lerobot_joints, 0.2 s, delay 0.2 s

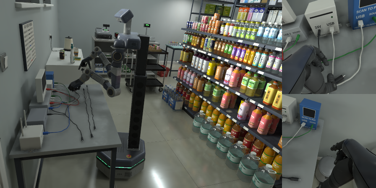R joints 20 17 13 113 31 -103 -12, 441 -271 158, 0 34 -94, 100 1 0, 72, tips 15 -12 123, 15 106 124, 6 44 74, -10 40 66, -21 40 59. L joints -7 7 -29 97 -24 -71 75, 476 25 32, 18 -31 -93, -86 -50 0, 11, tips 17 -28 106, 17 -66 108, 7 -44 74, -10 -40 66, -21 -39 60. Torso joints 613. Base. Camera 8 1782 752, -8 -93 -37, -99 4 10
{"right_j1.pos": 19.6, "right_j2.pos": 17.2, "right_j3.pos": 12.9, "right_j4.pos": 112.9, "right_j5.pos": 31.1, "right_j6.pos": -102.6, "right_j7.pos": -12.2, "right_grip.pos": 75, "right_thumb_x.pos": 15.0, "right_thumb_y.pos": -12.4, "right_thumb_z.pos": 122.9, "right_index_x.pos": 15.4, "right_index_y.pos": 105.6, "right_index_z.pos": 123.7, "right_middle_x.pos": 6.3, "right_middle_y.pos": 44.1, "right_middle_z.pos": 73.8, "right_ring_x.pos": -9.7, "right_ring_y.pos": 40.0, "right_ring_z.pos": 66.1, "right_little_x.pos": -21.4, "right_little_y.pos": 39.5, "right_little_z.pos": 59.2, "left_j1.pos": -6.7, "left_j2.pos": 7.0, "left_j3.pos": -29.2, "left_j4.pos": 96.8, "left_j5.pos": -24.2, "left_j6.pos": -71.0, "left_j7.pos": 75.5, "left_grip.pos": 12, "left_thumb_x.pos": 17.3, "left_thumb_y.pos": -28.2, "left_thumb_z.pos": 106.0, "left_index_x.pos": 17.4, "left_index_y.pos": -65.5, "left_index_z.pos": 107.7, "left_middle_x.pos": 6.6, "left_middle_y.pos": -43.8, "left_middle_z.pos": 73.7, "left_ring_x.pos": -9.8, "left_ring_y.pos": -40.3, "left_ring_z.pos": 65.7, "left_little_x.pos": -21.4, "left_little_y.pos": -39.4, "left_little_z.pos": 59.8, "t1.pos": 613.4, "forward.pos": 0.0, "left.pos": 0.0, "turn_left.pos": 0.0}

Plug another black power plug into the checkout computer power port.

{"right_j1.pos": 19.6, "right_j2.pos": 17.2, "right_j3.pos": 12.9, "right_j4.pos": 112.9, "right_j5.pos": 31.1, "right_j6.pos": -102.6, "right_j7.pos": -12.2, "right_grip.pos": 75, "right_thumb_x.pos": 14.9, "right_thumb_y.pos": -12.1, "right_thumb_z.pos": 123.7, "right_index_x.pos": 15.2, "right_index_y.pos": 105.3, "right_index_z.pos": 124.2, "right_middle_x.pos": 6.3, "right_middle_y.pos": 44.1, "right_middle_z.pos": 73.9, "right_ring_x.pos": -9.8, "right_ring_y.pos": 39.9, "right_ring_z.pos": 66.1, "right_little_x.pos": -21.2, "right_little_y.pos": 39.4, "right_little_z.pos": 58.6, "left_j1.pos": -13.0, "left_j2.pos": 14.2, "left_j3.pos": -31.3, "left_j4.pos": 87.2, "left_j5.pos": -27.4, "left_j6.pos": -75.6, "left_j7.pos": 90.4, "left_grip.pos": 11, "left_thumb_x.pos": 17.3, "left_thumb_y.pos": -29.2, "left_thumb_z.pos": 106.0, "left_index_x.pos": 17.1, "left_index_y.pos": -65.6, "left_index_z.pos": 107.7, "left_middle_x.pos": 6.5, "left_middle_y.pos": -43.8, "left_middle_z.pos": 73.8, "left_ring_x.pos": -9.8, "left_ring_y.pos": -40.3, "left_ring_z.pos": 65.8, "left_little_x.pos": -21.2, "left_little_y.pos": -39.4, "left_little_z.pos": 59.9, "t1.pos": 613.4, "forward.pos": 0.1, "left.pos": 0.1, "turn_left.pos": 0.0}
